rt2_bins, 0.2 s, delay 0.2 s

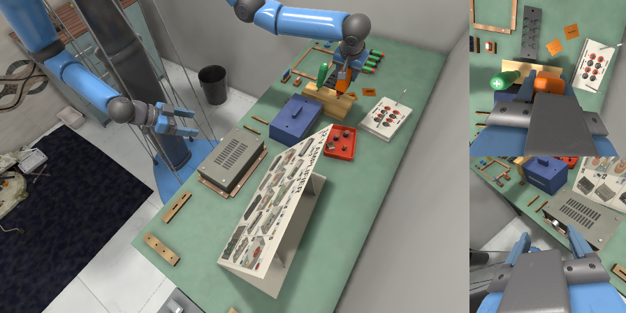R 290 -75 156, 52 64 -57, 77 -63 0, 76. L 631 386 178, 1 39 -92, 100 -2 0, 46. Base. Camera 785 -396 780, -39 39 -83, 80 59 -9

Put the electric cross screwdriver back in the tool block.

0 128 128 128 128 128 128 48 128 129 128 128 128 128 87 128 128 128
